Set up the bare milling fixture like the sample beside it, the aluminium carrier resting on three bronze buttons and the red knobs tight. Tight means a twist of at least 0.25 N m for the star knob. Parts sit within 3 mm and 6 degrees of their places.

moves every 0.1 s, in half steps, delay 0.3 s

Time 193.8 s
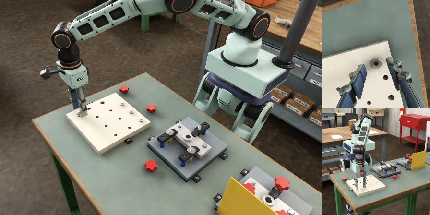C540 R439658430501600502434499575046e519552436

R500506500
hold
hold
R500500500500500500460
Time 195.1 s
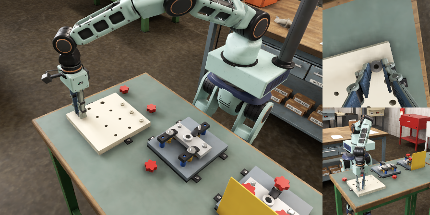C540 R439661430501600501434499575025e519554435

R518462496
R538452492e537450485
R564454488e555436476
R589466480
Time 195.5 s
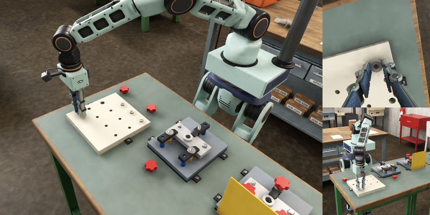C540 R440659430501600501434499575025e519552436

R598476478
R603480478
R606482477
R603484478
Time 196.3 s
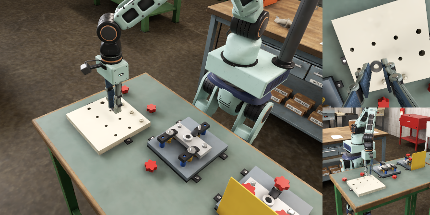C540 R476645422500600501434499575025e547524430

R604484476e572462518
R604482476e568464525
R603482478498498499500e565466531
R606484477
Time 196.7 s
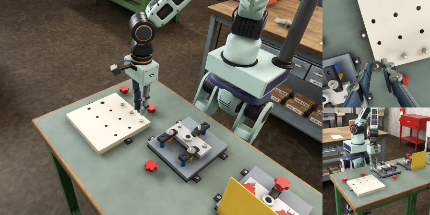C540 R498642417500600501434499575025e563514432

R603484478
R601486477
R593494480
R582502483
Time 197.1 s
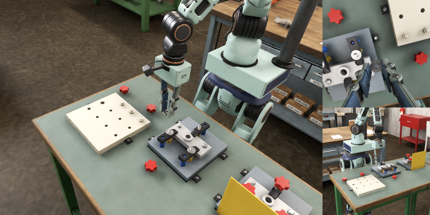C540 R521638412499600500434499575025e579506439

R558516487
R536528491
R518528496
R505518498
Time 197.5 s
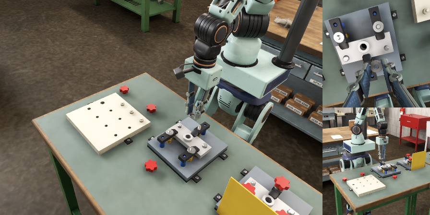C540 R542636408499600501434499575025e588502446

R500508500
hold
R500500500
hold
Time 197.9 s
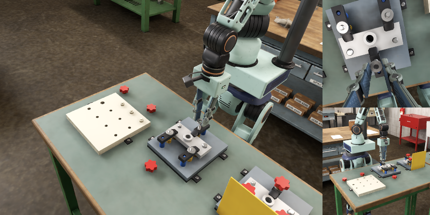C540 R547642406500600501434499575025e588503443

hold
R500506500
R500514500
R500518500
R500516500
R500512500
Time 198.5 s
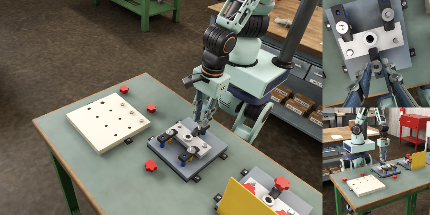C540 R547643406500600501434500575025e588504442

R500508500
R500506500
hold
hold
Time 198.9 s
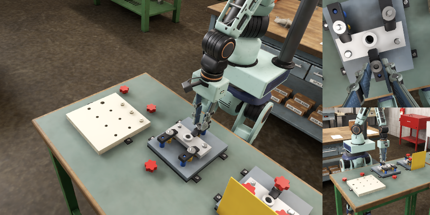C540 R547646406500600501434500575025e587505439

hold
R500506500
R500512500
R500514500
R500510500
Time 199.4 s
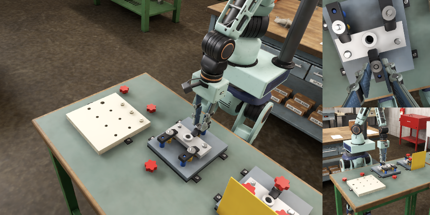C540 R547647406500600501434500575025e587506438

R500506500
hold
hold
R500502500500500500517
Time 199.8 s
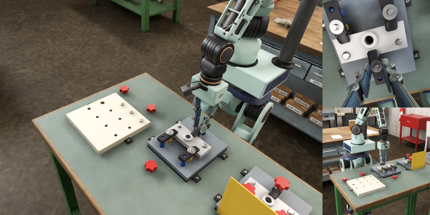C540 R547649406500600501434500575025e586506437

hold
hold
hold
hold
hold
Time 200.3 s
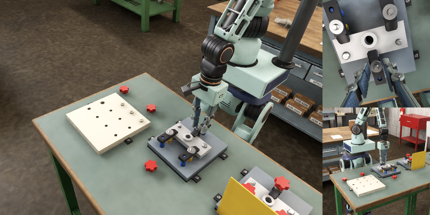C540 R547649406500600501434499575041e586507436

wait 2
R500492500
R498480499500500500514
R490464493500498500500
R479454485501490498500
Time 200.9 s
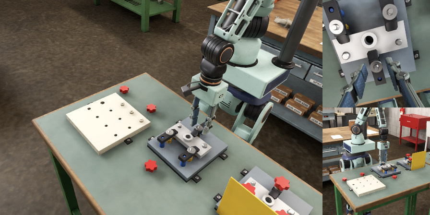C540 R547649406500600501434499575042e586507436

R462460470501464498500
R446472457500434500500e479510483
R442488455500414500500
R444498456500402500500
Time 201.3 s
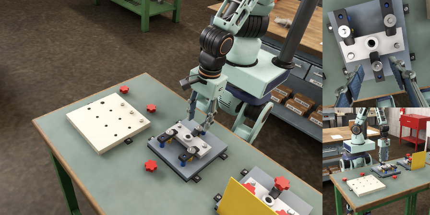C540 R543641404501600501429500570056e587504441

R445504459499398502500
R446506460499400502500
R447506458499398502500
R448508461500398500500
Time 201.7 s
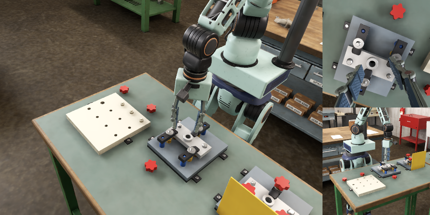C540 R530639393501600501400501501056e577509435

R448510461498400499500e452526480
R446512460498402499500
R449518459499416502500
R452524462499434502500
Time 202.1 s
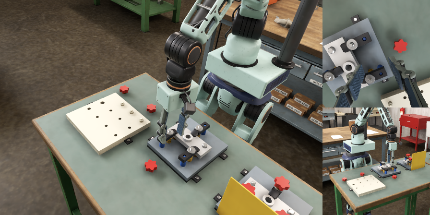C540 R519641385500600502421501439056e569512432

R463528470497458501500
R474530480497482501500
R487526491499494502500
R496518496
